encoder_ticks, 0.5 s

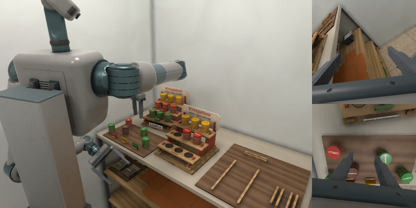R joints 84 13 -104 86 -95 74 103, 611 -4 1018, -1 0 -100, -47 -88 1, 58. L joints -24 2 -16 112 -121 84 -123, 209 -79 869, -15 -89 -44, -78 38 -50, 128. Torso joints 915. Base. Camera -537 -611 1629, 85 35 -38, 37 -93 -2
2999,2196,861,3024,965,2891,3214,58,1773,2068,1863,3323,670,3000,650,128,915,0,0,2048

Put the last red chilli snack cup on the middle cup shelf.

2958,2032,873,2787,981,2888,3161,58,1773,2068,1862,3323,670,3000,650,128,915,0,0,2048
